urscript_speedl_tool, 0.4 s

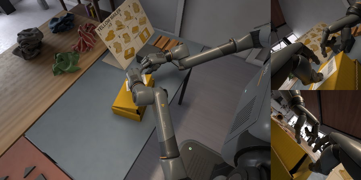R -19 674 558, -68 71 -17, -69 -70 -18, 18, tips 16 22 124, 26 70 125, 6 44 75, -13 40 67. L -64 659 499, -15 89 44, 26 46 -85, 14, tips 17 -22 123, 25 -62 125, 6 -43 75, -13 -41 67. Base. Camera 794, -8 83 55, 100 10 0

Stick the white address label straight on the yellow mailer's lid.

speedl(in_tool([0.000, 0.000, 0.000, 0.00, 0.00, 0.00]), a=5) # right
rq_move(206) # right
set_thumb([0.000, 0.000, 0.000]) # right
set_index([0.000, 0.000, 0.000]) # right
set_middle([0.000, 0.000, 0.000]) # right
set_ring([0.000, 0.000, 0.000]) # right
speedl(in_tool([0.002, 0.012, 0.020, 0.00, 0.00, 0.00]), a=5) # left
rq_move(246) # left
set_thumb([0.000, -0.014, 0.000]) # left
set_index([-0.002, 0.019, 0.000]) # left
set_middle([0.000, 0.000, 0.000]) # left
set_ring([0.000, 0.000, 0.000]) # left
set_base([0.000, 0.000, 0.000])
